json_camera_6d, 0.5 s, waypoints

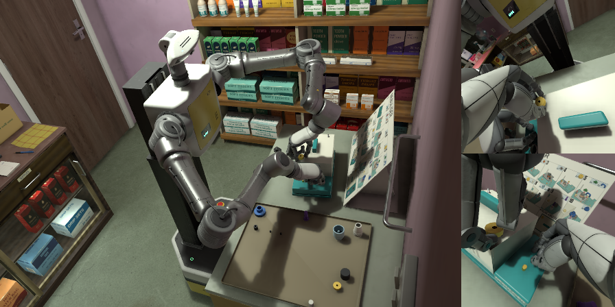R 323 107 1497, 26 51 82, 96 -19 -19, 5, tips 17 40 134, 25 61 135, 7 61 135, -11 44 72. L 283 7 1521, 18 74 65, 98 -15 -10, 22, tips 15 -32 134, 25 -69 135, 6 -71 135, -11 -45 64. Base. Camera 1168, -18 -74 -65
{"right": {"position": [0.323, 0.107, 1.497], "rotation": [-0.059, -0.839, 0.540, 0.963, -0.191, -0.192], "gripper": 0.005, "thumb": [0.017, 0.040, 0.134], "index": [0.025, 0.061, 0.135], "middle": [0.007, 0.061, 0.135], "ring": [-0.011, 0.044, 0.072]}, "left": {"position": [0.283, 0.007, 1.521], "rotation": [-0.028, -0.656, 0.754, 0.983, -0.154, -0.097], "gripper": 0.022, "thumb": [0.015, -0.032, 0.134], "index": [0.025, -0.069, 0.135], "middle": [0.006, -0.071, 0.135], "ring": [-0.011, -0.045, 0.064]}, "base": [0.000, 0.000, 0.000]}

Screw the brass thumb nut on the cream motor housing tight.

{"right": {"position": [0.324, 0.118, 1.506], "rotation": [-0.050, -0.844, 0.534, 0.968, -0.172, -0.181], "gripper": 0.013, "thumb": [0.016, 0.040, 0.134], "index": [0.025, 0.061, 0.136], "middle": [0.007, 0.077, 0.142], "ring": [-0.011, 0.044, 0.072]}, "left": {"position": [0.285, 0.006, 1.522], "rotation": [-0.790, -0.284, 0.543, 0.587, -0.604, 0.539], "gripper": 0.022, "thumb": [0.016, -0.034, 0.134], "index": [0.025, -0.071, 0.135], "middle": [0.007, -0.072, 0.136], "ring": [-0.011, -0.043, 0.072]}, "base": [0.000, 0.000, 0.000]}
